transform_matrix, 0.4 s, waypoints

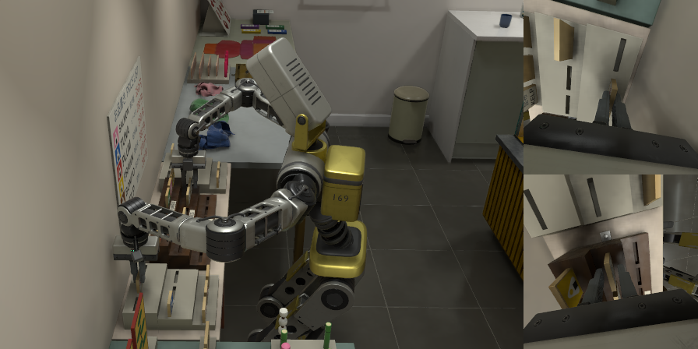R 446 -123 88, 0 0 -100, -98 -20 0, 26. L 436 378 91, 0 0 -100, 98 20 0, 7. Base. Camera -84 1521 1115, 15 -85 -50, -98 -18 3
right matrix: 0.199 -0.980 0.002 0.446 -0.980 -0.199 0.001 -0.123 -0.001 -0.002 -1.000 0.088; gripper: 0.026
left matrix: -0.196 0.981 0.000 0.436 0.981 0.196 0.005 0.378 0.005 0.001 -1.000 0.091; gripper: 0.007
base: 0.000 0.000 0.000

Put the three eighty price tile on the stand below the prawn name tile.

right matrix: 0.199 -0.980 0.000 0.446 -0.980 -0.199 0.001 -0.123 -0.001 0.000 -1.000 0.096
left matrix: -0.196 0.981 0.000 0.435 0.981 0.196 0.004 0.378 0.004 0.001 -1.000 0.111; gripper: 0.000
